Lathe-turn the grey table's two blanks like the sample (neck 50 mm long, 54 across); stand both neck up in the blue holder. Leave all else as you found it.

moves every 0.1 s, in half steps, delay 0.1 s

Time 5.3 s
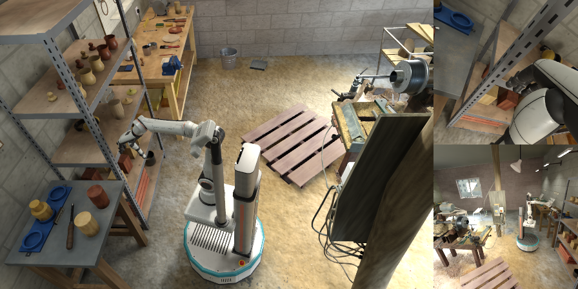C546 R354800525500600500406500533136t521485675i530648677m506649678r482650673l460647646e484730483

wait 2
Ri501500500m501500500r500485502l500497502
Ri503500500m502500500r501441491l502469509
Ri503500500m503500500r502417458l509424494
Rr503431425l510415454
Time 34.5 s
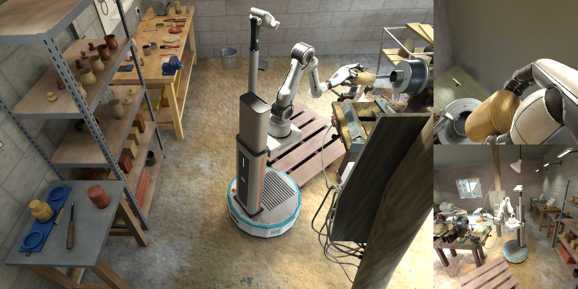C546 R725758642596526505524405522080t522513677i534615678m509615678r486561580l469559572e609683593

R519502497488508477500
R518502495487508475500
R523502497488506477500
R531508504489506479500
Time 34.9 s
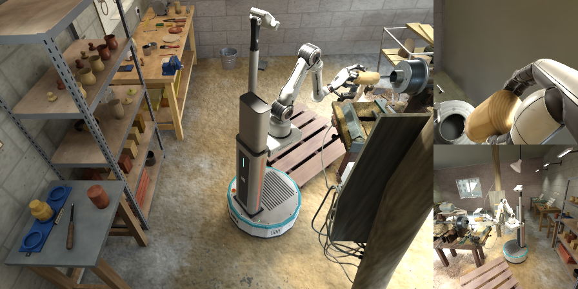C546 R730758641600508497509405530080t521513676i534615678m509615678r486561580l469559572e624691602

R546518515492504484500
R558528526495502491500
R560528530497500495500
R549524527
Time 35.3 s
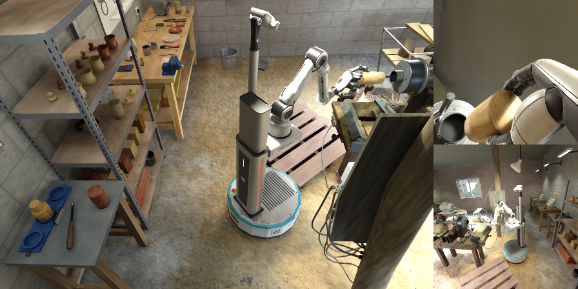C546 R743764646600501495502406534080t521513676i534615678m509615678r486561580l469559572e637701608

R525512514
R505500502
hold
hold
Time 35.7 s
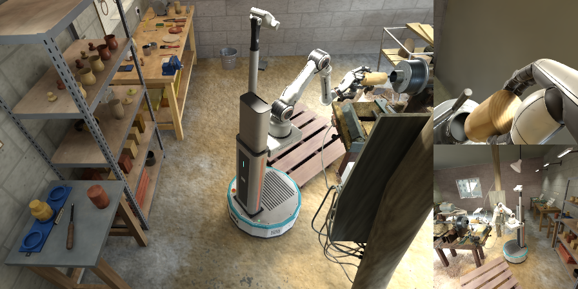C546 R746766648600501495502406534080t521513676i534615678m509615678r486561580l469559572e640703610

hold
R499496498501500497500
R506496504
R522500511500502496500
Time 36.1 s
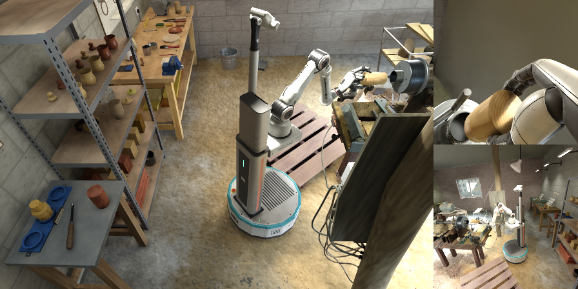C546 R746766648600500495502406534080t521513676i534615678m509615678r486561580l469559572e640703610

R536502518499504494500
R547504521501504493500
R548502518502504495500t502532496m499486497
R543500510
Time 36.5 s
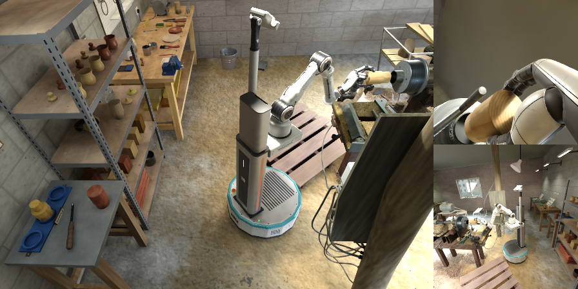C546 R757768652600497491500406534080t521513676i534615678m509615678r486561580l469559572e646710613

R535498502
R527496500
R515498499
R506496499
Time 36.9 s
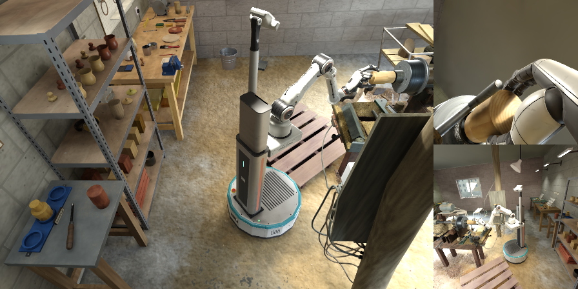C546 R763768653600497491500406534080t522513677i534615678m509615678r486561580l469559572e649713613

hold
hold
hold
hold
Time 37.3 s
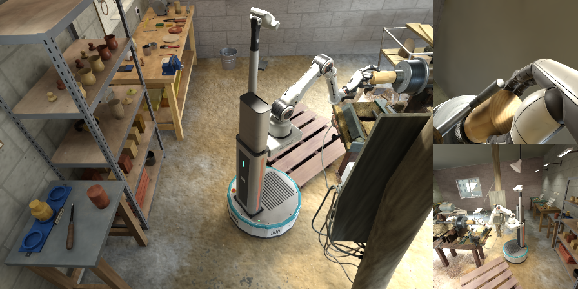C546 R763768653600497492500406534080t522513677i534615678m509615678r486561580l469559572e649713613

hold
R496494497
hold
hold
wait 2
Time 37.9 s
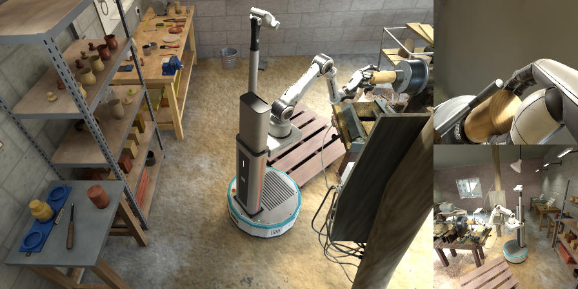C546 R763768653600497492500406534080t522513677i534615678m509615678r486561580l469559572e649713613

R499500498
R500504500499500498500
R503502501
R506496499
R507496496
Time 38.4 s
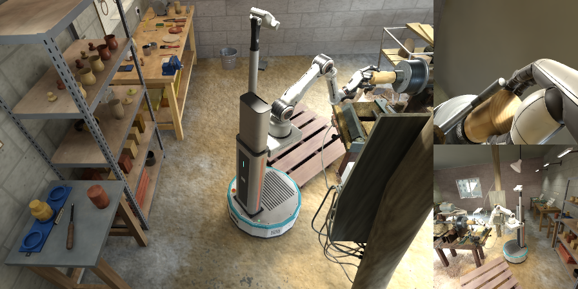C546 R764769653600497492500406534080t522513677i534615678m509615678r486561580l469559572e649714613

R509496495
R510496497
R508496498
R508496498
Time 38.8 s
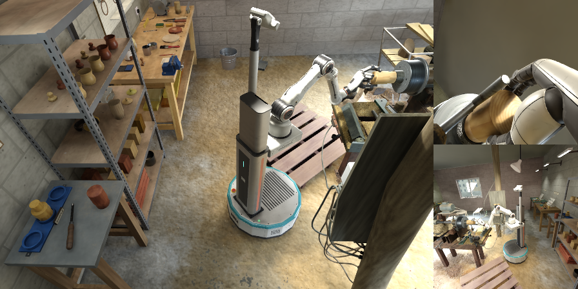C546 R766769653600497492500406534080t522513677i534615678m509615678r486561580l469559572e650715613

R508496498
R510496497
R508496498
R508496498
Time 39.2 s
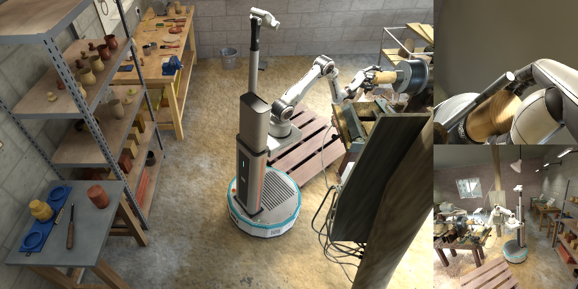C546 R769769653600497491500406534080t522513677i534615678m509615678r486561580l469559572e651716613

R508496498
R510496497
R508496498
R507496496
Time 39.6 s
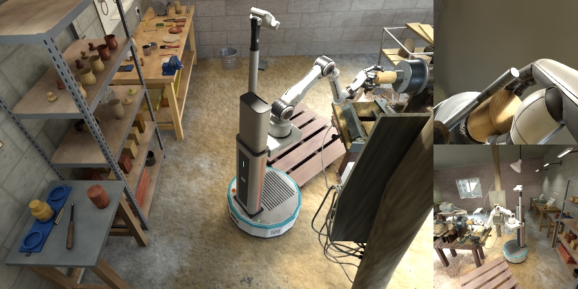C546 R771769653600497491500406534080t522513677i534615678m509615678r486561580l469559572e652717613

R507496496
R510496497
R510496497
R510496497
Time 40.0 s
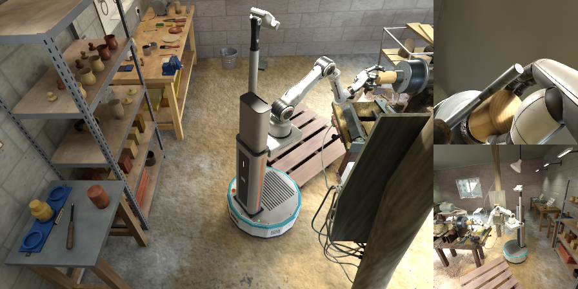C546 R773769653600497492500406534080t522513677i534615678m509615678r486561580l469559572e653718612

R508496498
R508496498
R508496498
R508496498
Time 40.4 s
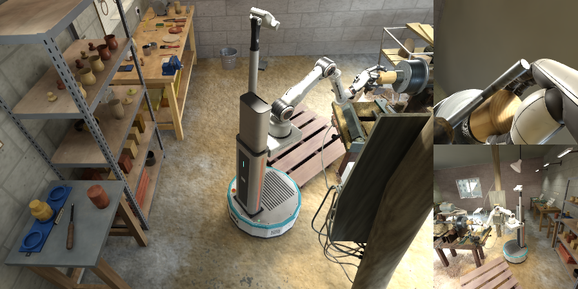C546 R776769653600497491500406534080t522513677i534615678m509615678r486561580l469559572e654719612

R508496498
R509496495
R513496495
hold
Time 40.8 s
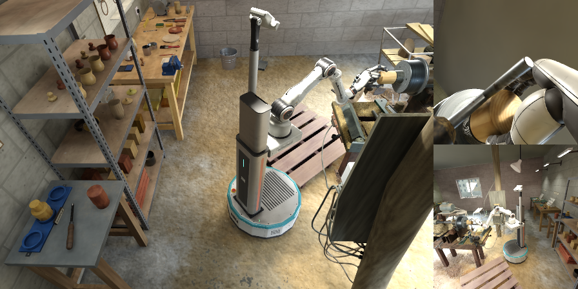C546 R777769653600497492500406534080t522513676i534615678m509615678r486561580l469559572e654719612

R498498496
hold
hold
hold
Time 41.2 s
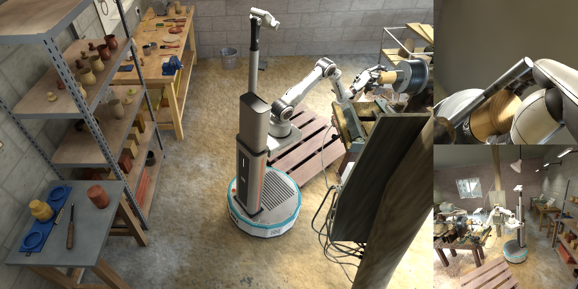C546 R776769653600497492500406534080t522513676i534615678m509615678r486561580l469559572e654719612

hold
hold
R499496498
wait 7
R499498498500500500500t500522498i498490499m500490498
Rt500506500i500497500m500497500
Rt500499500i500501500m500501500
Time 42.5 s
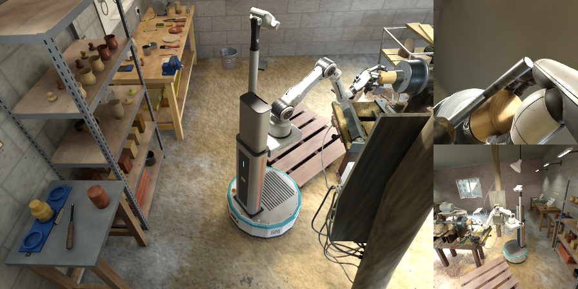C546 R776769653600498492501406534081t522512676i534615678m509615678r486561580l469559572e654719612

Rt500499500i500502500m500502500
Rt500499500i500502500m500502500
Rt500499500i500503500m500503500
Rt500496500i500507500m500508500r500499502l500499502
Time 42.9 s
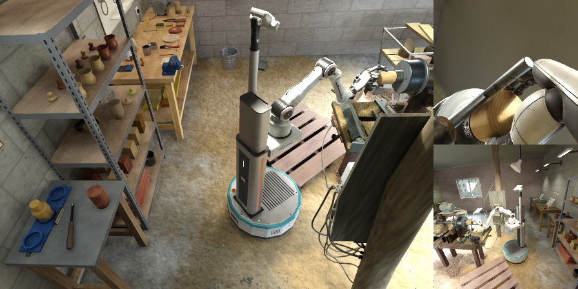C546 R776769653600497491500406534087t522509676i534618678m509617678r486561580l469559572e654719612

Rt500491500i500512500m500512500r500496505l501498505
Rt500485500i500515500m500515500r500497509l502496506
Rt500490500i500512500m500512500r500499506l501498507
Rt500497500r500500503
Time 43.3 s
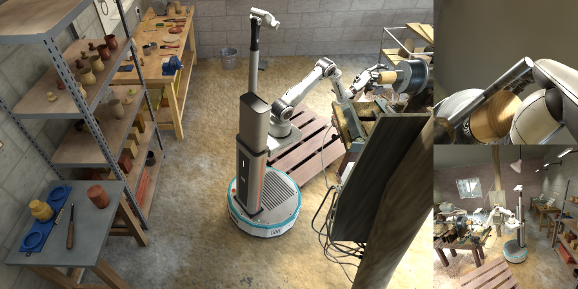C546 R776769653600497492500406534118t522495676i534634678m509634678r486558588l470556579e654719612

Rr500500503l500500505
Rl500500503
Rt500501500r500500503l501500503
Rr500500503
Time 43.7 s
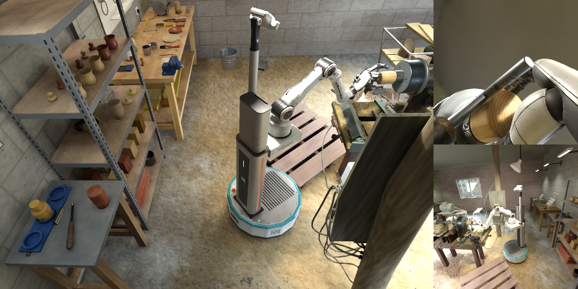C546 R776769653600497492500406534119t522496676i534636678m509636678r486558591l469556583e654719612

hold
hold
Rr500500501
R498496496498498501500
R498492492493494504500
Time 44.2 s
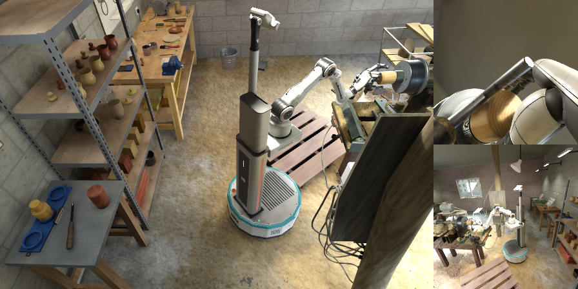C546 R776769653600497492500406534118t522497676i534636678m509636678r486557593l470556585e654719612

R497486486487490509500
R497480481482486514500
R495476478477482516500
R494476479476480519500
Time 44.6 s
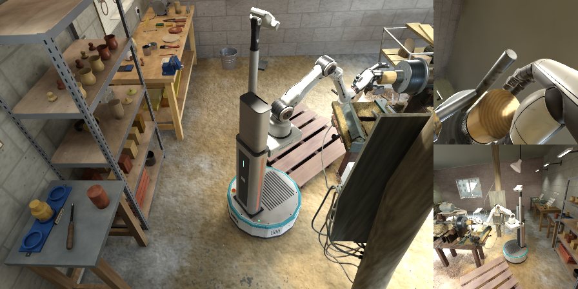C546 R776766651600504500504411545118t522497676i534636678m509636678r486557594l470556585e652712607

R495476480476480519500
R495478482476480519500
R495478480474480520500
R495476480476480519500
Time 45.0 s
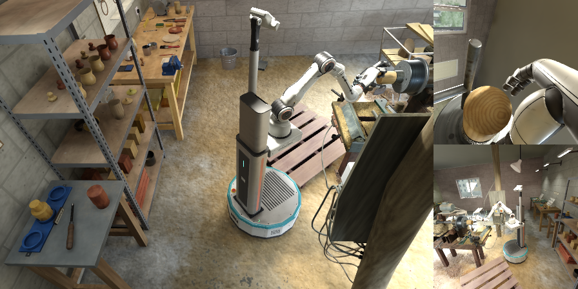C546 R776762647597520513508423564118t522497676i534636678m509636678r486557594l470556585e641698593

R495474480476480519500
R495476482476480519500
R498478483477482521500
R504480487475482522500
